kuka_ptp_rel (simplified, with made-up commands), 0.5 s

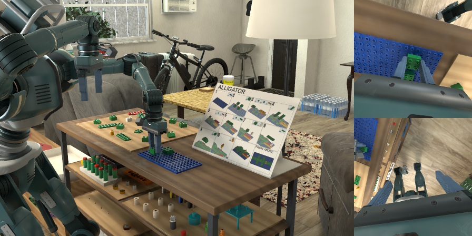R joints 124 39 -89 115 -56 98 -101, 331 -120 327, 0 0 -100, 0 -100 0, 110. L joints 92 38 -109 99 -91 73 -69, 462 163 43, 0 0 -100, -76 65 0, 30. Torso joints 384. Base. Camera 825 -1292 590, -18 95 -27, 98 18 -1

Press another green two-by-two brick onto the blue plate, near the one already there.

L: PTP_REL {A1 -1.47, A2 -0.51, A3 -0.45, A4 -0.99, A5 -1.02, A6 -1.11, A7 -0.61}
L: GRIP(0.0)
